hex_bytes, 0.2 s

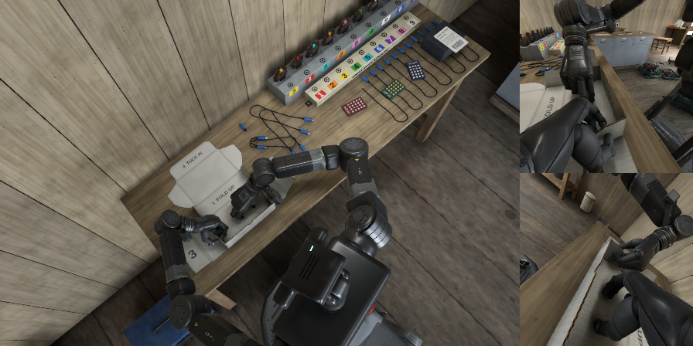R -174 1466 466, -1 100 1, -81 0 -59, 44, tips 15 17 124, 24 76 125, 6 77 125, -10 40 66, -21 39 59. L -261 1458 357, 38 82 -43, -73 -2 -68, 0, tips 19 -35 107, 20 -49 106, 6 -47 65, -10 -43 56, -22 -42 50. Base. Camera 1484, -8 92 39, 100 9 0

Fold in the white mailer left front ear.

800800800800800800B228008008008008008008008008008008008008008008008067ED7E9800800800FFF80085382D7F47B082C7FF7F4807800800800800800800800800800
